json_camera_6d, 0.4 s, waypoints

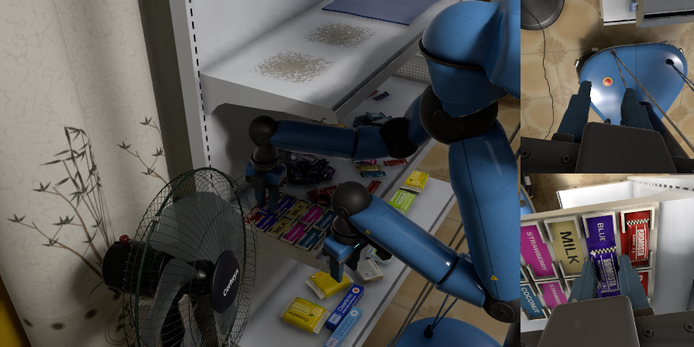R 19 80 1454, 5 80 59, -85 -27 44, 27. L 184 211 1227, 5 71 70, 76 -48 44, 36. Base. Camera 1669, -5 -82 -57
{"right": {"position": [0.019, 0.080, 1.454], "rotation": [-0.517, 0.528, -0.673, -0.855, -0.272, 0.442], "gripper": 0.027}, "left": {"position": [0.184, 0.211, 1.227], "rotation": [-0.648, -0.515, 0.561, 0.761, -0.481, 0.436], "gripper": 0.036}, "base": [0.000, 0.000, 0.000]}

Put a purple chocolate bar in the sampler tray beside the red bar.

{"right": {"position": [0.017, 0.101, 1.453], "rotation": [-0.569, 0.496, -0.655, -0.821, -0.298, 0.487], "gripper": 0.017}, "left": {"position": [0.184, 0.211, 1.227], "rotation": [-0.648, -0.515, 0.561, 0.761, -0.481, 0.436], "gripper": 0.036}, "base": [0.000, 0.000, 0.000]}
